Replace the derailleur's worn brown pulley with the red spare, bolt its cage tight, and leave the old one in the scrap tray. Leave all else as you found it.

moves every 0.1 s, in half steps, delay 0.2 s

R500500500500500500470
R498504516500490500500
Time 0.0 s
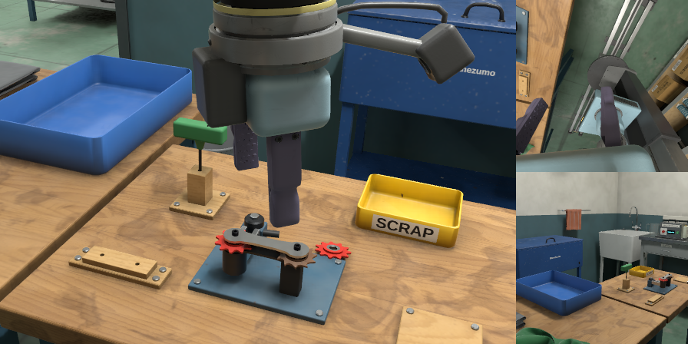C529 R504548325508600495529493404072e420485323

R496510540500474500500
R495516566500460502500
R493520584502448502500
R492524596502440502500
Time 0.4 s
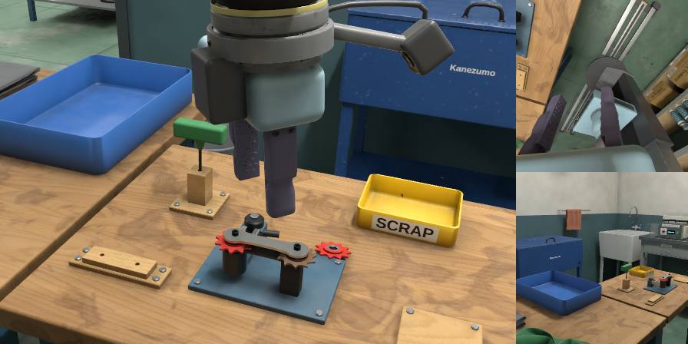C529 R504550331509600497541493409042e419485323

R490522595500442502500
R489522599500440502500
R487522597500442502500
R486522595500442502500
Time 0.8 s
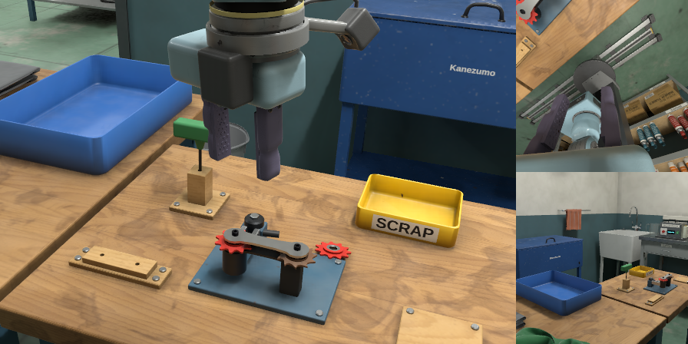C529 R502555352507600500576494436042e421486329

R485524597500442502500
R486524593500442502500
R486522595500442502500
R484520595500444502500
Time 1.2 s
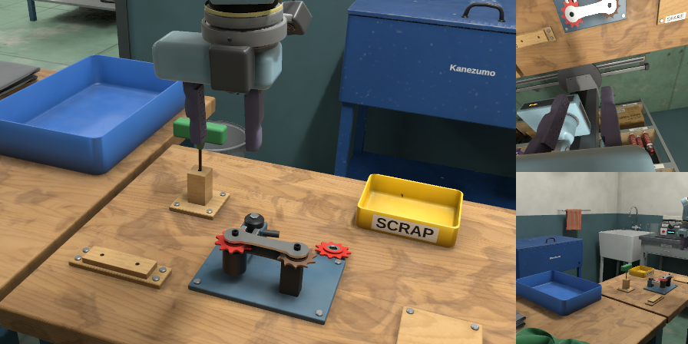C529 R499560374505600502597496476042e423489338

R484522595500444502500
R482522593500444502500
R482524595498442502500
R480522594498444500500
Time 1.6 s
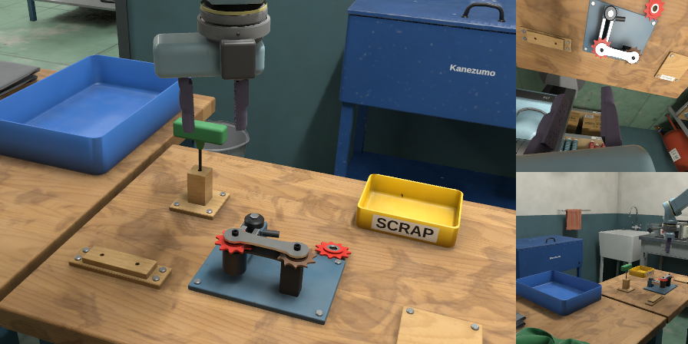C529 R495565395502600503598497519042e427494348

R480522594500444500500
R478522594498442500500
R478524594498442500500
R478524592498442500500
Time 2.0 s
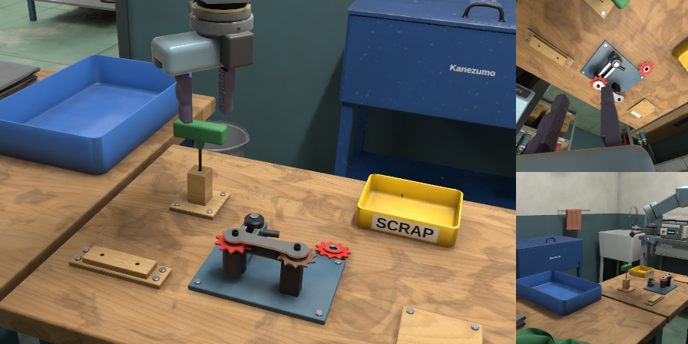C529 R490570415500600502580498560042e431502358

R478522592498442500500
R479520582500448500500
R481516566500458500500
R489510541500474500500
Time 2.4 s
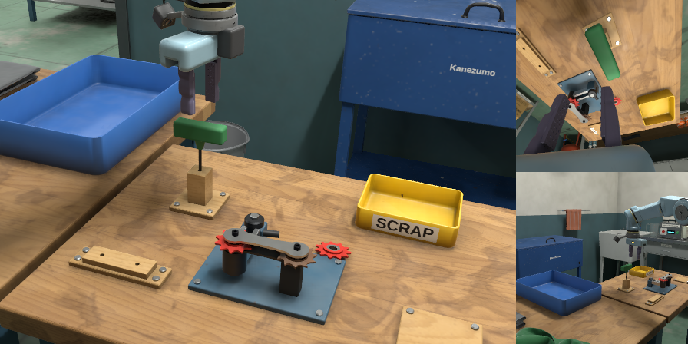C529 R485575436500600500547500588042e435513370

R496506520500488500500
hold
hold
R500504498
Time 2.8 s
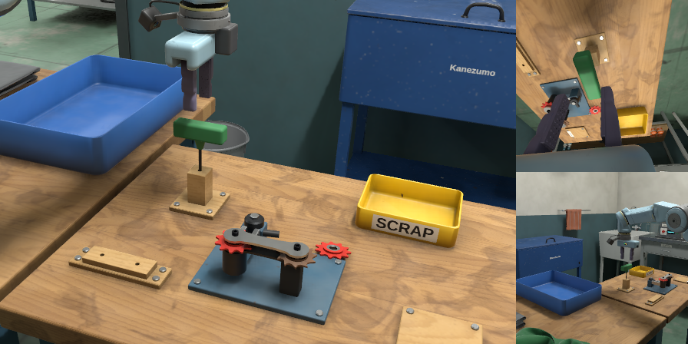C529 R483577444500600500531500595042e437521377

R501522494500502500500
R501540492
R501548494500502498500
R500546496
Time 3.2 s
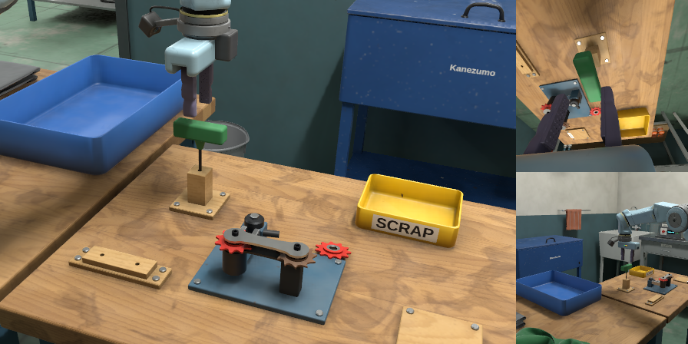C529 R483580443500600500532500595042e437520376

R500544498
R500540498
R500532498
R498524498
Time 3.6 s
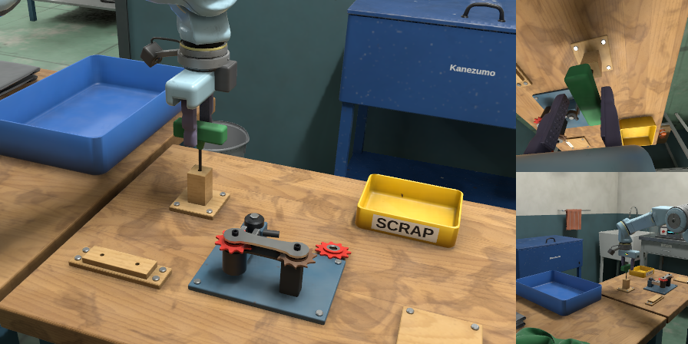C529 R483590442501600500532500595042e437521377

R498512496
R499502494
R498500496
hold
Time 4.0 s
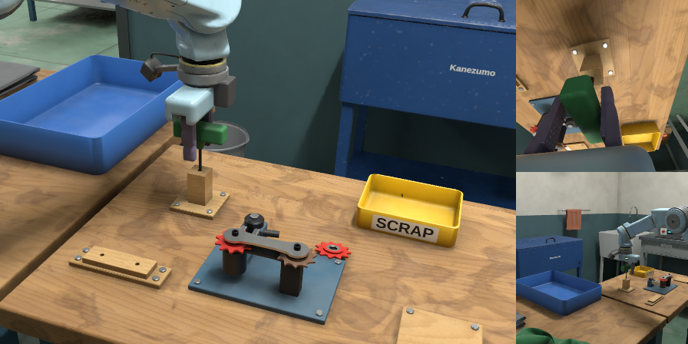C529 R483594441501600500532500595042e437522378

hold
R500498500500500500460
R500498500500500500460
R500500500500500500460
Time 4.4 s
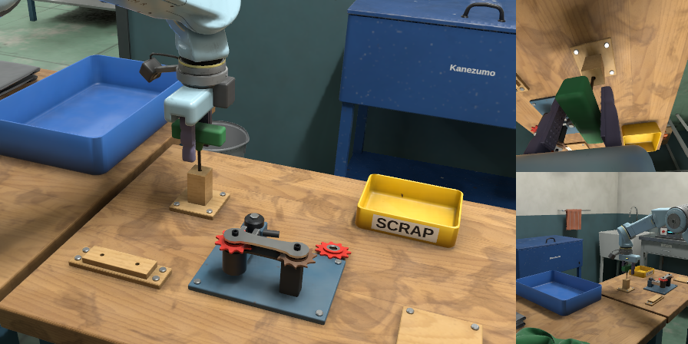C529 R483594441500600500532500595042e437521377

R500500500500500500467
hold
hold
R500498500
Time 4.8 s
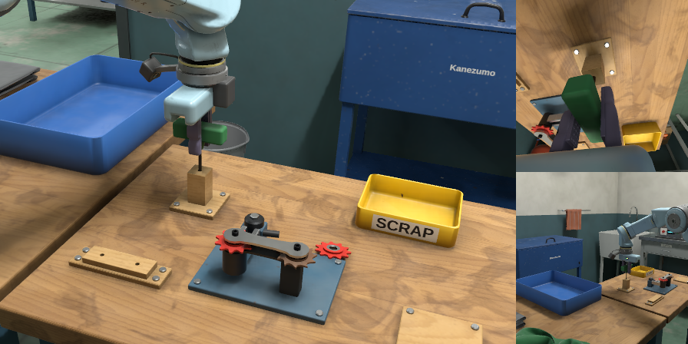C529 R483594441500600500532500595022e436521377

R500484500
R500466500
R500448500
R500440500
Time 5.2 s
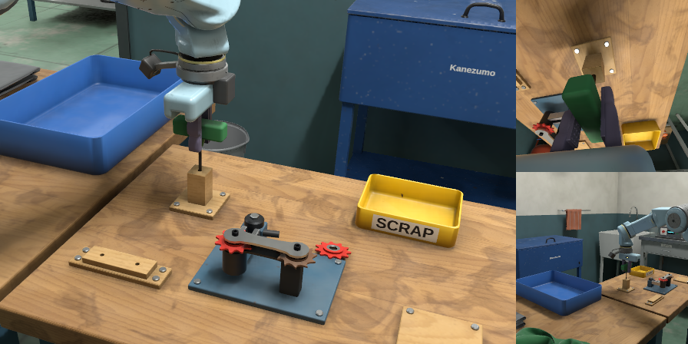C529 R483592441500600500533500595021e436521377

R502436498
R503438494
R505448489
R508464485
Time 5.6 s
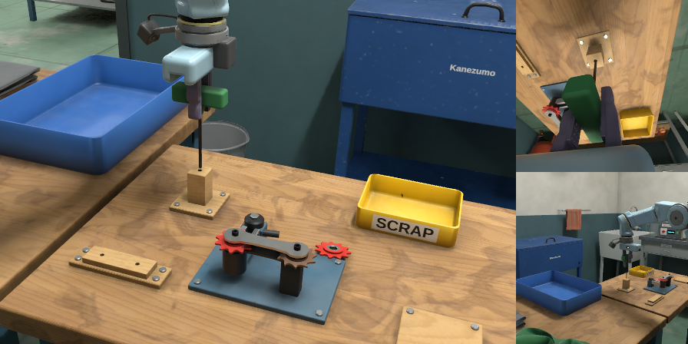C529 R483579441501600500533500595021e436518375

R505484489
hold
R500500500
hold
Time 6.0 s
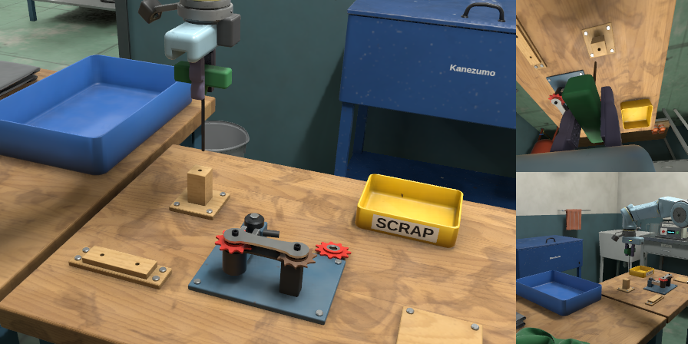C529 R484572438500600500533500595021e436516372

R500498496500506500500
R508498481500530500500
R516496462500556500500
R523498440500584500500
R526498424500604500500
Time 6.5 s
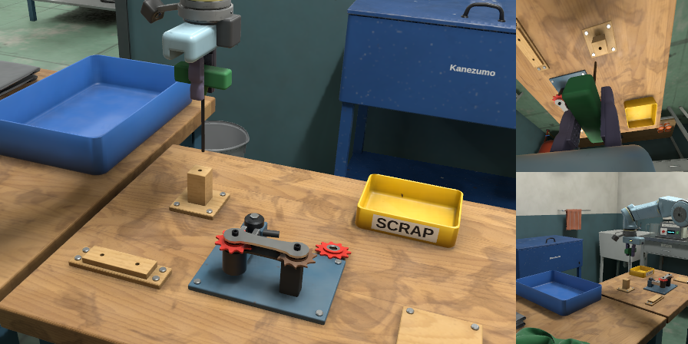C529 R485572436501600500542500591021e435514372

R529498417500612500500
R527498414500614500500
R523498416500614500500
R521498416498614500500e484478478
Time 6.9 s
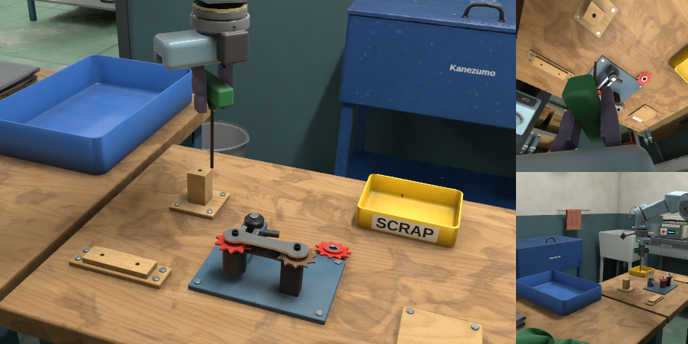C529 R491572421501600500592500540021e431508366

R519498418498612500500
R519498420500610500500
R513498433500592500500
R509500451498570502500
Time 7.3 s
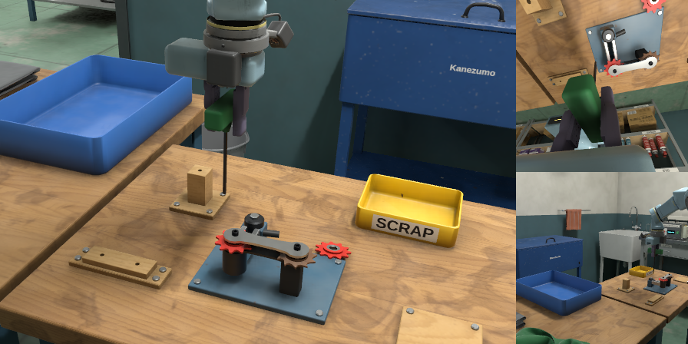C529 R496572402500600499589499455021e427503361

R505500474500540500500
R501500492
hold
hold
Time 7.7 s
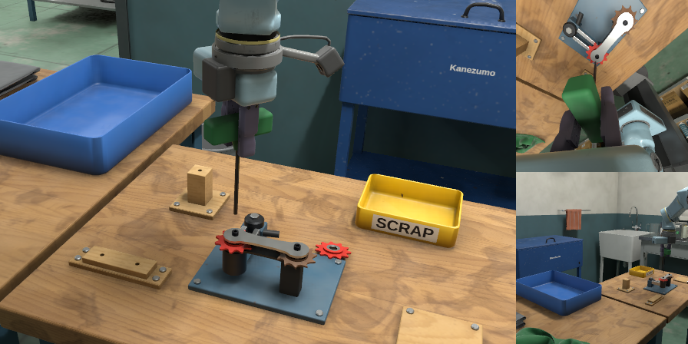C529 R498571391500600499553500415021e425501360

R504514500
R506526501
R502524500
R496514500
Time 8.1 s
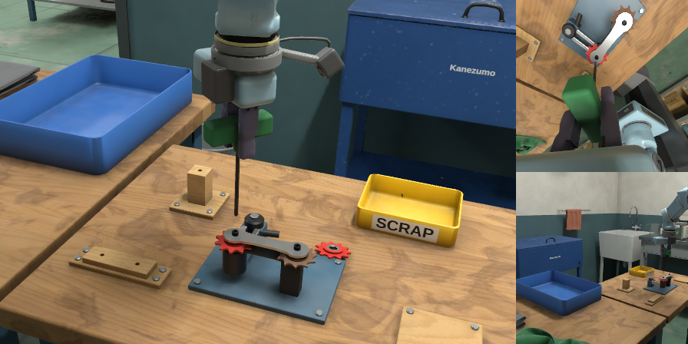C529 R498572391500600500553500415021e425502361

R496508500
R498506500
R498504498
R496504500
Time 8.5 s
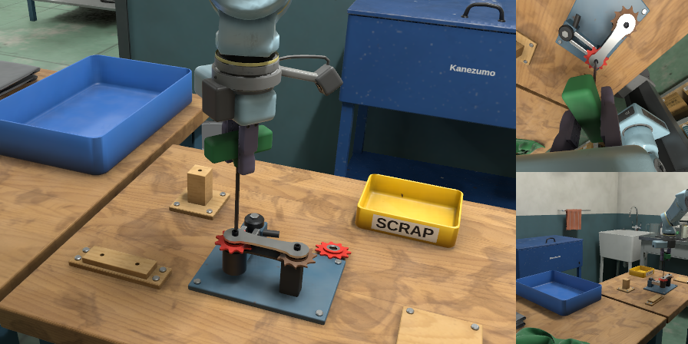C529 R498577391500600499553500415021e425503362

R498504500
R500506500
R500506500498500502500
hold
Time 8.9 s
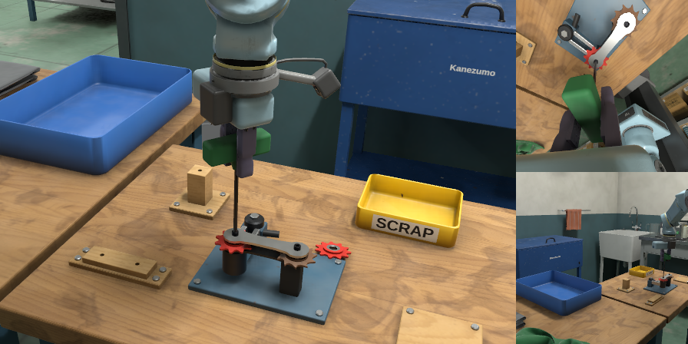C529 R498577391501600500553499415021e425502362

hold
hold
R502506500500480502500
R504506502500458500500
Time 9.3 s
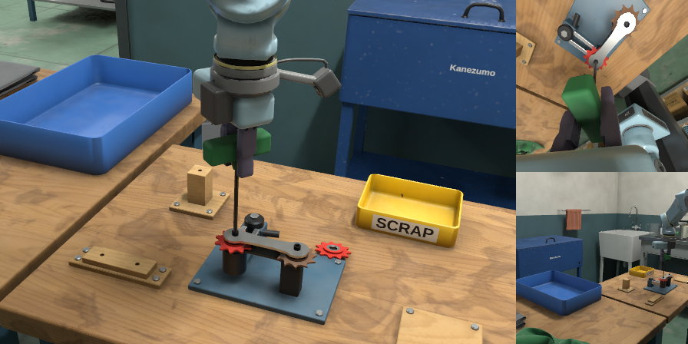C529 R498577391500600499553499415021e425503362

R504506502500452500500
R504502504500448500500
R503502506498428500500
R505502509500404500500
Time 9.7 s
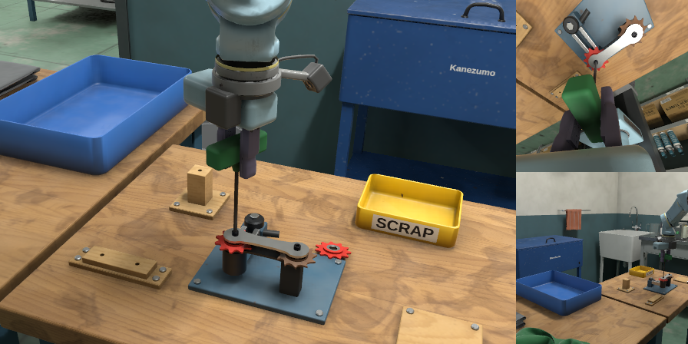C529 R498578391500600500575499434021e427502360

R503502508500396500500
R501502508500392500500
R499502508500394500500
R499502508500392500500
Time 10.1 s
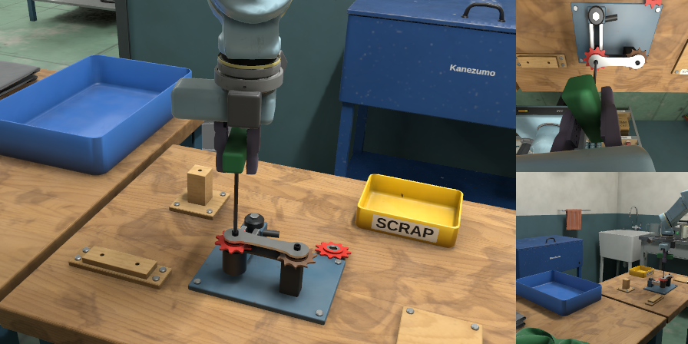C529 R499578393501600499600499500021e431500356

R497502508500392500500
R495502508500394500500
R493502505500392498500
R492502503500394498500
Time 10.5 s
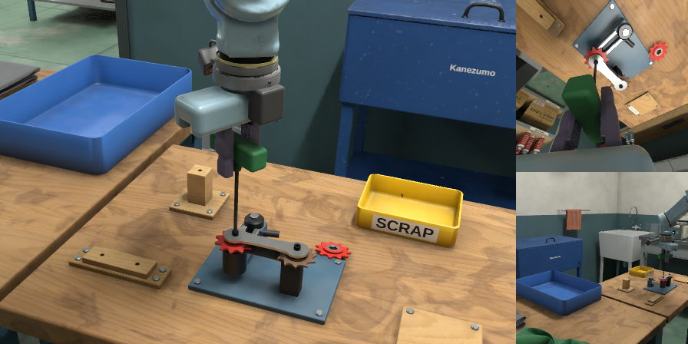C529 R498578395500600501568499573021e434499351

R492502501500394498500
R492502501500394500500
R492502499500394500500
R492502497500394498500
